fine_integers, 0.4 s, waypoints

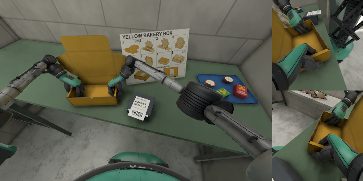R 435 145 29, -42 -6 -91, -6 100 -3, 5, tips 18 32 126, 20 51 124, 4 53 124, -12 54 121, -28 54 109. L 420 381 28, -43 3 -90, -7 100 6, 4, tips 17 -34 125, 21 -53 125, 4 -54 125, -12 -55 120, -29 -53 109. Base. Head 4 46. Camera 121 4 504, 61 5 -79, 7 -100 -1
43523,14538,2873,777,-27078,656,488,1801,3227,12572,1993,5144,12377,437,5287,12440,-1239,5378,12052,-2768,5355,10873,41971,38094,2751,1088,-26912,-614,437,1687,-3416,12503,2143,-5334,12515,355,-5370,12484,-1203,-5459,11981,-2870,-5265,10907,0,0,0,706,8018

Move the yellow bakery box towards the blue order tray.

43750,14470,2143,610,-26783,637,46,1908,5682,11727,1991,4462,12082,470,4985,12265,-1236,5209,11969,-2863,5353,10873,42107,37920,2015,1054,-26606,-589,0,1907,-5804,11586,2059,-4509,12192,408,-4849,12218,-1207,-5676,12086,-2962,-5187,10908,30,3,-5,688,8019
